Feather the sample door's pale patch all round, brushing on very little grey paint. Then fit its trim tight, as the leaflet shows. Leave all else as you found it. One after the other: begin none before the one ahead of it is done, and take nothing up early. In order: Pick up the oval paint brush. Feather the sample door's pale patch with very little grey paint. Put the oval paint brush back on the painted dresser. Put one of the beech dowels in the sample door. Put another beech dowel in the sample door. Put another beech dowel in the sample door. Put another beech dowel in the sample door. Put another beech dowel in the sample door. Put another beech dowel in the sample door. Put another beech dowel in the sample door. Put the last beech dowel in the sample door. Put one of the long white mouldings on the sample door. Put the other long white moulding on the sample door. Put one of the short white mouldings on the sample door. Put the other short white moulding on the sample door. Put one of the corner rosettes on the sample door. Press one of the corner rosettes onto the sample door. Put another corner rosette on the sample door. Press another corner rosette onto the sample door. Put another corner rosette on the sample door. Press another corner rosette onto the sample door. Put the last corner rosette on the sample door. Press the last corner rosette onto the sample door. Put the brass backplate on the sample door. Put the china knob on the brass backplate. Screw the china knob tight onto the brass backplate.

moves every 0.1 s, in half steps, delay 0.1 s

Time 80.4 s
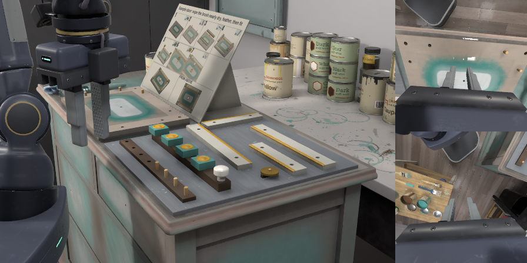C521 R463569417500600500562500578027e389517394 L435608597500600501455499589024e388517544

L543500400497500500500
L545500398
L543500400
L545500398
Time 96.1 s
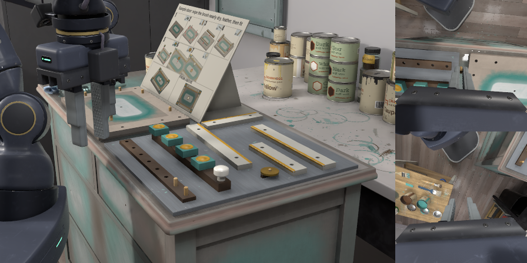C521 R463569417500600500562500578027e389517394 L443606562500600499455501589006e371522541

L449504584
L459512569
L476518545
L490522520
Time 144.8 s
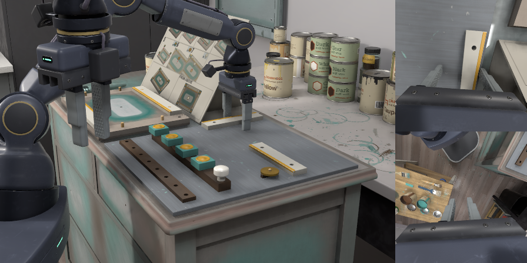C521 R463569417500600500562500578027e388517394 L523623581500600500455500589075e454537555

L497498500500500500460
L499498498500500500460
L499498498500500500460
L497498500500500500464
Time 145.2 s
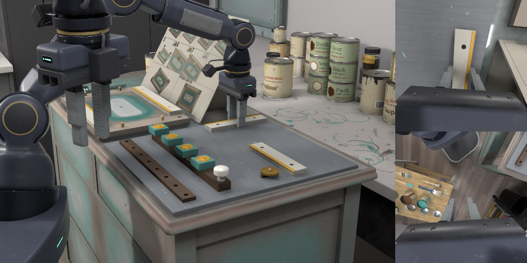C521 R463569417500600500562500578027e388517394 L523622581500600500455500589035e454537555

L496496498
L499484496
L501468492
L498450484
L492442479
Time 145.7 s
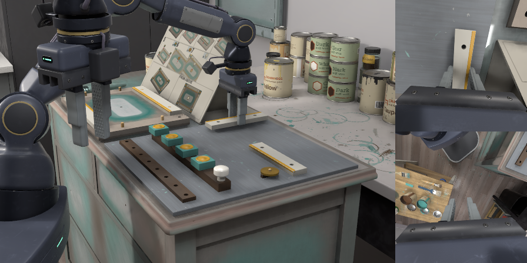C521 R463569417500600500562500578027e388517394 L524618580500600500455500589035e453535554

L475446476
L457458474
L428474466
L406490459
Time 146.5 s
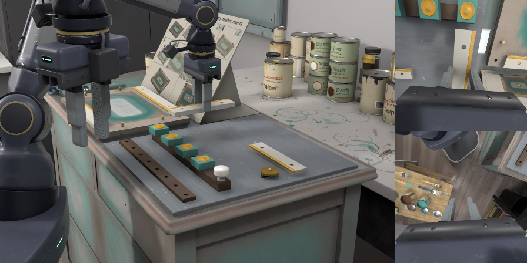C521 R463569417499600500562500578027e389517394 L495608570500600500455500589035e422519552

L385498529500498500500
L388500529
L399504524
L420512519
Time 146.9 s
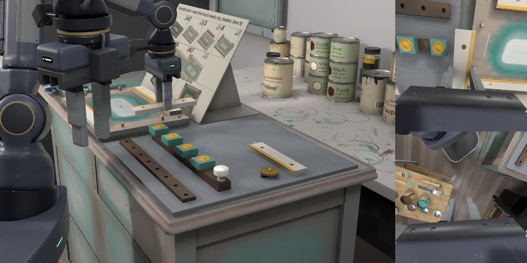C521 R463569417500600500562500578027e389517394 L471608575501600500454501589035e402517550

L452520512
L477524506
L494516502
L497506500
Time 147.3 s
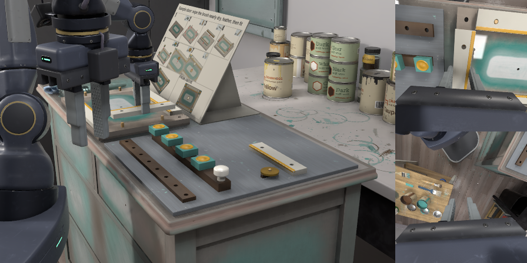C521 R463569417500600500562500578027e389517394 L463613577500600500454500589035e400517550

hold
hold
L500506500
L498514501
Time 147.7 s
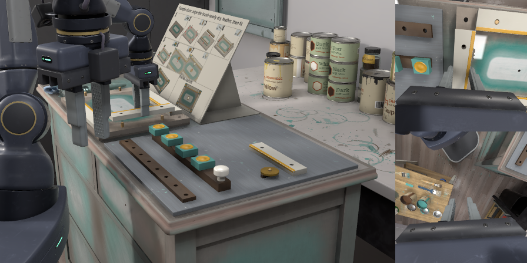C521 R463569417500600500562500578027e389517394 L463613578500600500454500589035e400517550

L498516501501498502500
L500512500
L499512498
L497514500
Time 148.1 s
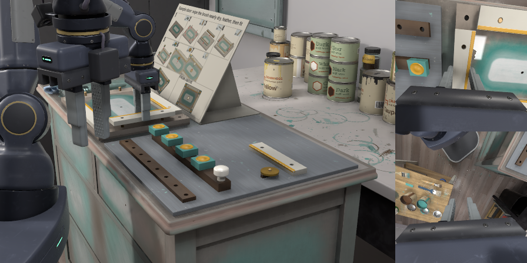C521 R463569417500600500562500578027e389517394 L463617578499600500453499589035e402517550

L497516500
L497514500
L497508500
hold
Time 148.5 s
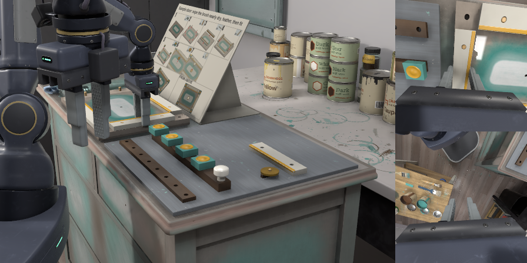C521 R463569417500600500562500578027e389517394 L463619578500600500454500589035e404517550

hold
L500504500500500500515
L500504500500500500511
hold
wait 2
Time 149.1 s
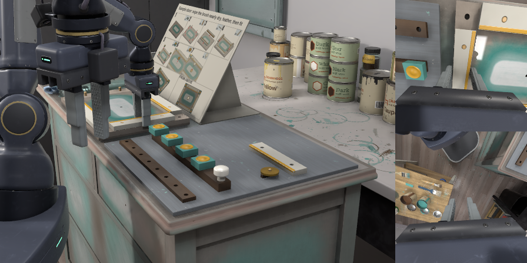C521 R463569417500600500562500578027e389517394 L463620578500600500454500589050e405517550

L497500500
L497490500
L497474500
L506456495502506499500
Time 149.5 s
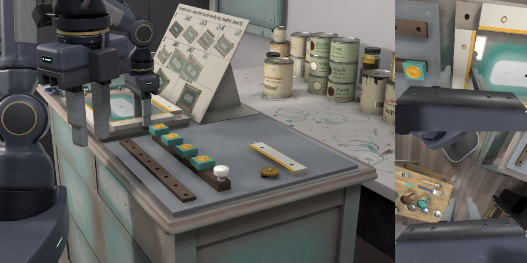C521 R463569417500600500562500578027e389517394 L463618578500600500454500589046e403517550

L518446484500518500500
L536452471500528500500
L552472460500534500500
L565490450500538500506
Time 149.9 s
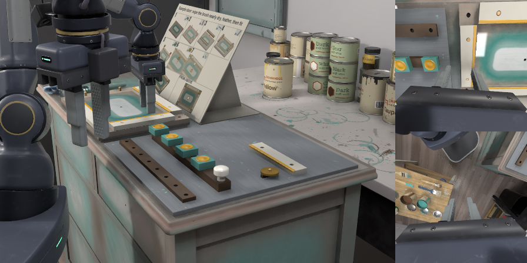C521 R463569417500600500562500578027e389517394 L470609572500600500470500595046e403517550

L567498449500538500500
L569500448500538500500
L569498448499538498500
L567498449499538498500
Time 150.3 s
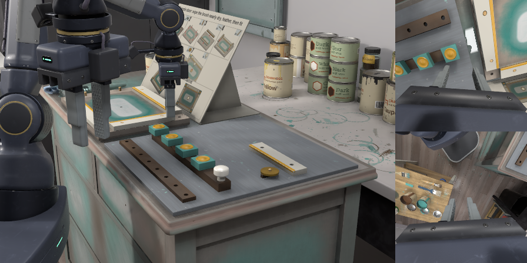C521 R463569417500600500562500578027e389517394 L485609562500600500498500600052e414518551

L569498448499538498500
L567500449500538500500
L569500448500540500500
L565498450500538500500
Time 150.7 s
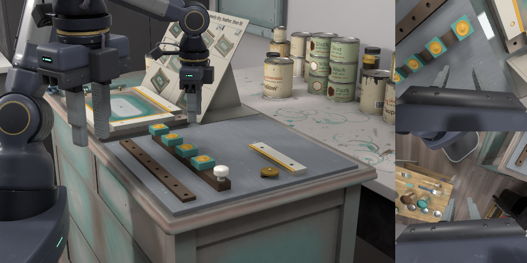C521 R463569417500600500562500578027e389517394 L500609551499600500526500597052e428520550

L564498449499538498500
L567498449500538497500
L567498449500538497500
L569498448500538500500
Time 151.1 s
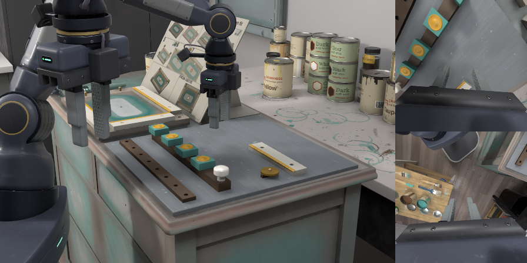C521 R463569417500600500562500578027e388517394 L514608541500600500552500586052e440524547

L569500448500538500500
L567500449500538500500
L565498450499538498500
L562498453499538498500
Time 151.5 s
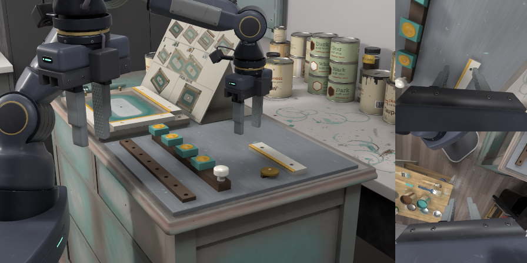C521 R463569417500600500562500578027e388517394 L529608530499600500573500568052e454531542

L556500457499538498500
L543504467502532499500
L528506477502524499500
L515506487499514498500
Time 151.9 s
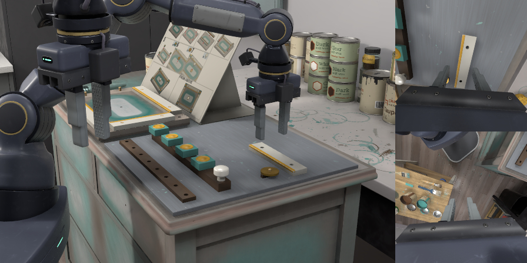C521 R463569417500600500562500578027e388517394 L539609523500600500587500549052e463537538

hold
hold
hold
hold
L501516502
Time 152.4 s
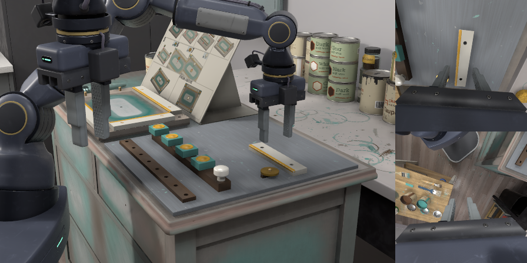C521 R463569417500600500562500578027e388517394 L540610522500600500588500547052e464538538

L502536503502502499500
L501550504
L501550504500502500500
L500538503
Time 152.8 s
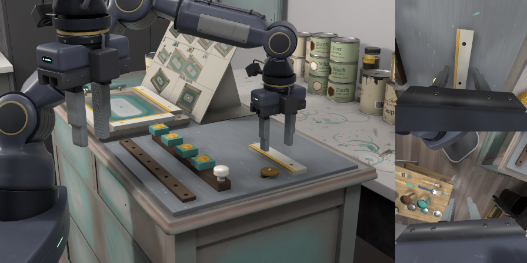C521 R463569417500600500562500578027e388517394 L540618523500600500589500546052e466541538

L498522501
L497508500
hold
hold
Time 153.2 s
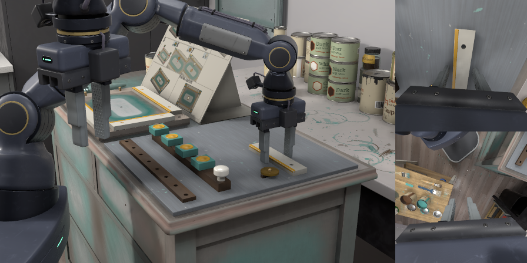C521 R463569417500600500562500578027e388517394 L541622523500600500589500546052e467541538

L497498500500500500460
L497498500500500500460
L497498500500500500460
L497498500500500500460
L498498501500500500490
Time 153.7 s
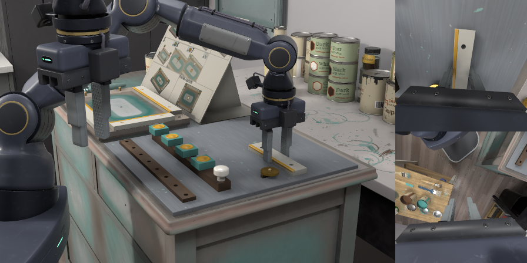C521 R463569417500600500562500578027e388517394 L541622523500600500589500546035e467541538

L498498501500500500490
L497490500500500500490
L497474500
L495452504
L487432509
